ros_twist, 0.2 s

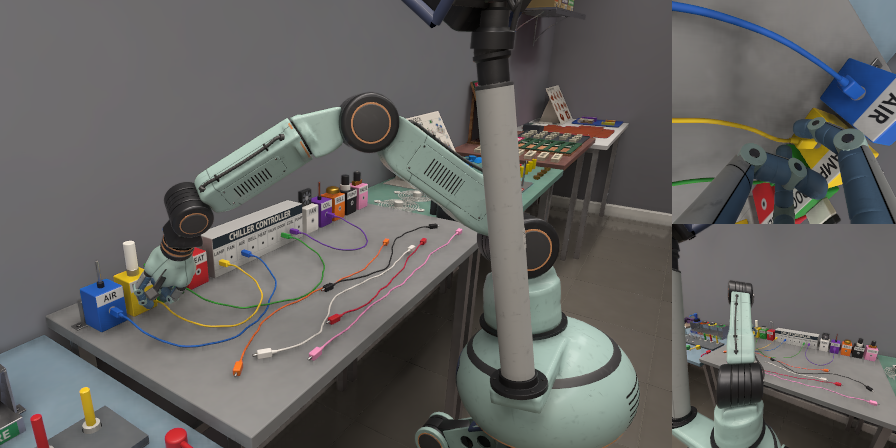R 546 400 858, 47 0 -88, 88 0 47, 29, tips 0 29 103, 17 10 147, -17 10 147. Base. Camera -253 933 1354, 53 -77 -34, -82 -57 1

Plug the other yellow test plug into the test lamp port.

twist: {linear: {x: 0.000, y: 0.000, z: 0.000}, angular: {x: 0.00, y: 0.00, z: 0.00}}
gripper: {position: 0.027}
thumb: {thumb_x: 0.000, thumb_y: 0.000, thumb_z: 0.000}
index: {index_x: -0.017, index_y: -0.013, index_z: 0.003}
middle: {middle_x: 0.022, middle_y: -0.011, middle_z: 0.000}
cmd_vel: {linear: {x: 0.000, y: 0.000}, angular: {z: 0.00}}
